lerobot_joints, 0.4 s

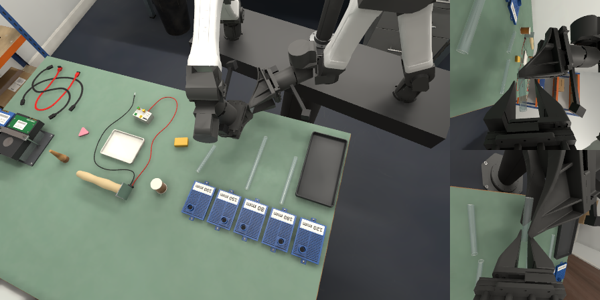R joints 25 40 76 70 63 13, 359 -69 90, -29 37 -89, -11 90 41, 13. L joints 67 30 143 -69 114 -78, 338 -67 97, 73 -65 -21, 23 -6 97, 38. Camera 711 137 731, -31 -30 -90, -51 85 -10
{"right_j1.pos": 24.5, "right_j2.pos": 40.5, "right_j3.pos": 76.1, "right_j4.pos": 70.3, "right_j5.pos": 63.1, "right_j6.pos": 12.8, "right_grip.pos": 17, "left_j1.pos": 66.5, "left_j2.pos": 29.9, "left_j3.pos": 142.6, "left_j4.pos": -69.2, "left_j5.pos": 114.1, "left_j6.pos": -78.3, "left_grip.pos": 51}

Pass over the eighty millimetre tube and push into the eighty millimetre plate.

{"right_j1.pos": 24.4, "right_j2.pos": 40.3, "right_j3.pos": 76.2, "right_j4.pos": 70.5, "right_j5.pos": 62.9, "right_j6.pos": 12.8, "right_grip.pos": 4, "left_j1.pos": 66.7, "left_j2.pos": 30.1, "left_j3.pos": 142.4, "left_j4.pos": -68.1, "left_j5.pos": 114.1, "left_j6.pos": -78.2, "left_grip.pos": 11}
